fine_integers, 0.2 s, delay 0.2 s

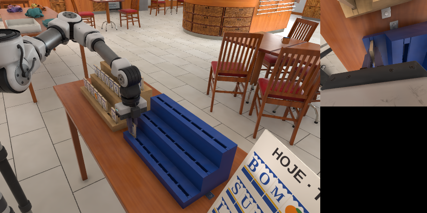R 582 -83 60, 0 0 -100, 100 0 0, 7. Base. Camera 269 -709 592, 49 69 -52, 82 -57 2
58244,-8342,6031,22154,22216,4,725,0,0,0

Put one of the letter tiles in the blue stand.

58273,-8360,6030,22179,22238,-38,2625,-1,1,0
